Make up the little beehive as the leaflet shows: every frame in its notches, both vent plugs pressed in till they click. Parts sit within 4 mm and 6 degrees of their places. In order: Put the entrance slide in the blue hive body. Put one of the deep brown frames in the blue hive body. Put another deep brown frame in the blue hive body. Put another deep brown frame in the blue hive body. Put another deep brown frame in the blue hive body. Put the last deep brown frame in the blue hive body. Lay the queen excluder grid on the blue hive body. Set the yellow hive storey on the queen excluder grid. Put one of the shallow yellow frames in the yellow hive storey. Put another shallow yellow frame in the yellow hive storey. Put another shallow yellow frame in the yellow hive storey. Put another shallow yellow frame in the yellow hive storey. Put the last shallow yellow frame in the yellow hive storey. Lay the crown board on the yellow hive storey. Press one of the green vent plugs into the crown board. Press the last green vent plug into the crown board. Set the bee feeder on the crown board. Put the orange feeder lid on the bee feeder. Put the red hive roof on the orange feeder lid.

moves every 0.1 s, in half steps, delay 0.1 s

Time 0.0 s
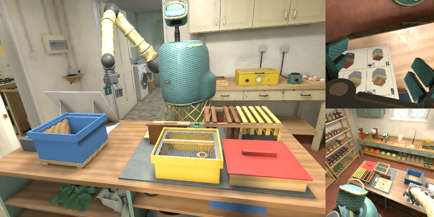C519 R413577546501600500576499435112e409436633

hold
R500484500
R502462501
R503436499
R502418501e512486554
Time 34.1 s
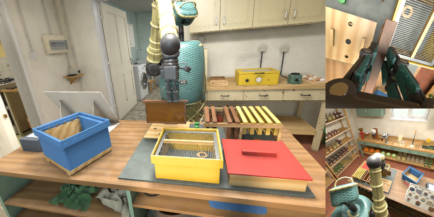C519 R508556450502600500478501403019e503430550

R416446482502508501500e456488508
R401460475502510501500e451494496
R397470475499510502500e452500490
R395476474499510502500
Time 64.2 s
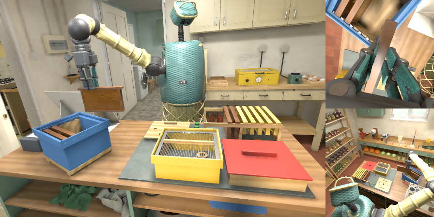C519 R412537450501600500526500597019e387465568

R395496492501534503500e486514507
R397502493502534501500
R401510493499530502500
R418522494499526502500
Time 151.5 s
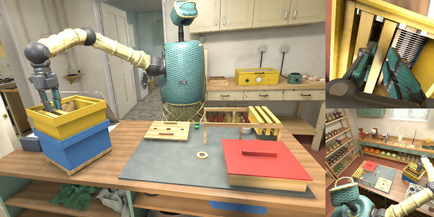C519 R375557440501600500558500582025e381480559

R506450501
R526436501498494499500
R550438502498488499500e508476511
R579452502497482501500e507476512
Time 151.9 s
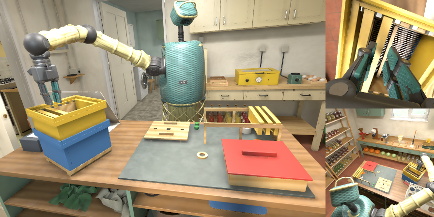C519 R380546441501600499554500584024e383475561

R598472503496478500503
R609488503495474497500
R611494504495474496500
R611502504495474497500e508492497
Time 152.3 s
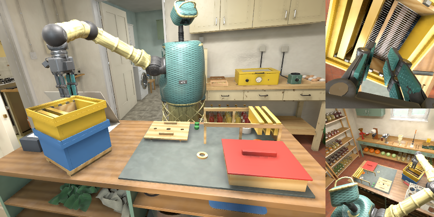C519 R402542442502600495538503592027e385471563

R611508504495474497500e507494495
R611510504495474497500e511494490
R609510503495474496500e514492485
R612512503495472496500e516494481
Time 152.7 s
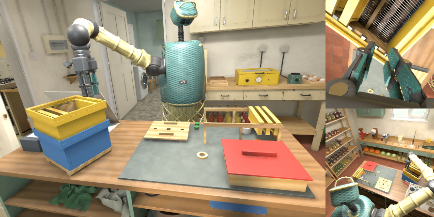C519 R425544443504600492520507598027e388469561

R612512503495474497500e519492478
R611512504495474497500e520494476
R611512504495474496500e521494475
R611512504495474496500e525494470
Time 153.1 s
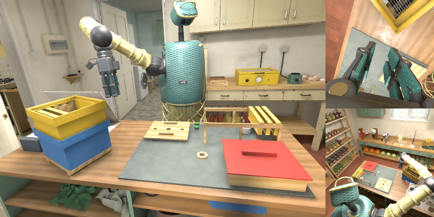C519 R449547444507599490500510599027e392467556

R611512504495474497500e528494469
R611512504495474497500
R608512505495474496500
R608512505495474496500
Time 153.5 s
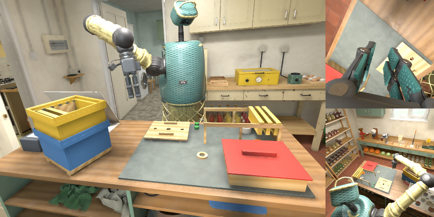C519 R472549445511599488481514597027e400464549

R610512506495474497500e535498459
R611512504495474497500
R612512503495474496500
R611514504495474496500
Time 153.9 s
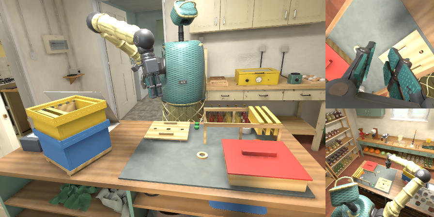C519 R496552446515598487463517591028e409463540

R611512504493472497500e548504456
R610512506493474497500e548508456
R608512505495474496500
R609512503495474496500
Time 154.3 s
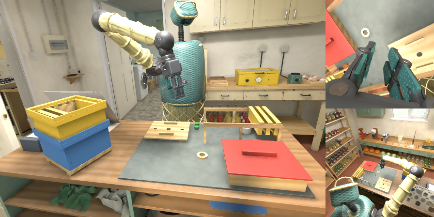C519 R519555448519597487446522581027e420464530

R611512504495474497500
R611512504495474497500e562510454
R611512504495474497500e560518453
R609512503495474496500
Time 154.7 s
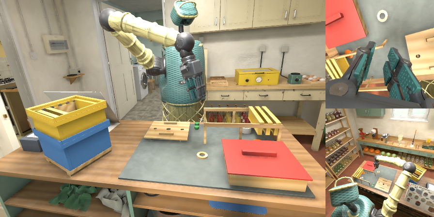C519 R543557449523597488432525569027e434465521

R609512503495474496500
R610512506493474497500
R612512507493474497500e570522460
R610512506495474497500e568528459
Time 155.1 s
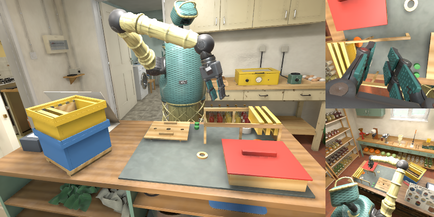C519 R567560451527596489420529553028e450469512

R609514503495474496500
R609516503495474496500
R608518505493474497500
R605522504493476497500e576536470
